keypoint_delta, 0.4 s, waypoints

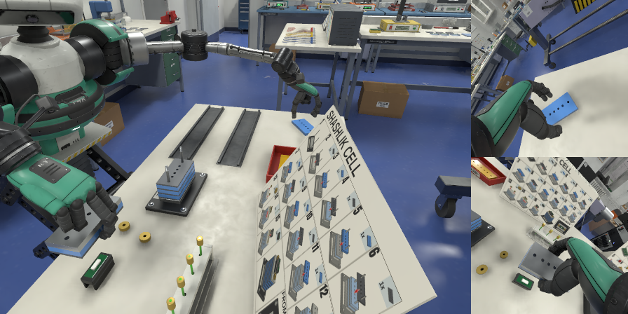R -243 348 331, 0 100 0, 97 0 -22, 51, tips 15 12 124, 24 78 125, 6 78 126, -10 43 56, -22 42 51. L 250 429 949, -2 100 4, -96 -1 -27, 63, tips 15 -8 125, 24 -86 126, 6 -86 126, -10 -40 66, -21 -39 59. Base. Camera 496, 0 54 84, 100 0 0

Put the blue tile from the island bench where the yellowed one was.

R500498500514500497485500504t502523496i499489498m500489497r500500500l500500500 L513534516499500499507498505t500500500i500500500m500500500r500500500l500500500 B500500500
